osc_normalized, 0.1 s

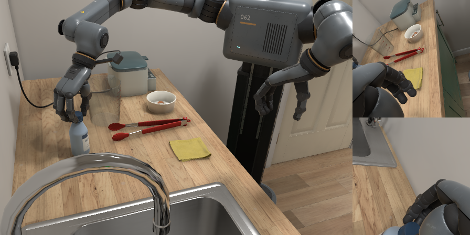R 713 -370 130, -1 0 -100, 100 -10 -1, 24, tips 16 24 123, 25 62 125, 6 67 125, -14 58 121. L 576 150 221, 2 9 -100, 26 96 9, 55, tips 17 -11 124, 27 -82 125, 6 -83 125, -16 -83 121. Camera 1311 179 585, -80 -33 -50, -41 91 5

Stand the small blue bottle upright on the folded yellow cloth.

[-0.012, 0.024, 0.066, 0.000, 0.000, 0.000, 0.82, 0.000, 0.000, 0.000, 0.000, 0.000, 0.000, 0.000, 0.000, 0.000, 0.000, 0.000, 0.000, 0.000, 0.000, 0.000, 0.000, 0.000, 0.000, -0.15, 0.000, 0.000, 0.000, 0.000, 0.000, 0.000, 0.000, 0.000, 0.000, 0.000, 0.000, 0.000]
